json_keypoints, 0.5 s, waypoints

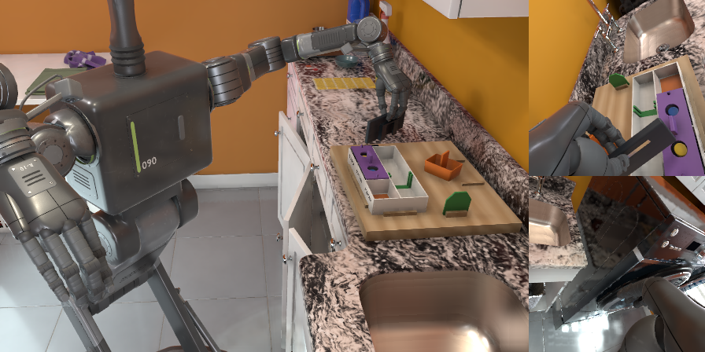R 349 -361 1264, 0 0 -100, 100 0 0, 96, tips 15 -12 123, 21 106 124, 4 106 125, -13 107 122, -28 104 102. L 259 599 1100, 0 0 -100, -95 31 0, 6, tips 15 -38 124, 20 -59 126, 3 -58 125, -10 -40 66, -21 -39 59. Base. Camera 819 -566 1663, -55 65 -52, 76 65 0
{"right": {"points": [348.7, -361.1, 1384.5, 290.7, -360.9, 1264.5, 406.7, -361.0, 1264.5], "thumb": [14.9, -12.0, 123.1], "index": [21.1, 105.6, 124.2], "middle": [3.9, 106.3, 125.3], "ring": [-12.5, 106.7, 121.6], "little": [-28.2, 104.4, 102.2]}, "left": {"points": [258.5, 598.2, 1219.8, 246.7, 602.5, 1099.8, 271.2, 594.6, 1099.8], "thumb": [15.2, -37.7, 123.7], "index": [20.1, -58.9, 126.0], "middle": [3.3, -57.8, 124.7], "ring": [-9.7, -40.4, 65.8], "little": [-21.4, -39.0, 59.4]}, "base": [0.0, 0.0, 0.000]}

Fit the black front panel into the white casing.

{"right": {"points": [348.8, -361.2, 1384.6, 290.9, -361.0, 1264.6, 406.9, -361.1, 1264.6]}, "left": {"points": [219.9, 610.0, 1206.2, 211.7, 616.6, 1086.3, 227.0, 603.7, 1086.2], "thumb": [15.4, -50.2, 119.1], "index": [19.9, -52.4, 123.9], "middle": [3.8, -52.7, 122.2], "little": [-21.2, -38.9, 59.5]}}
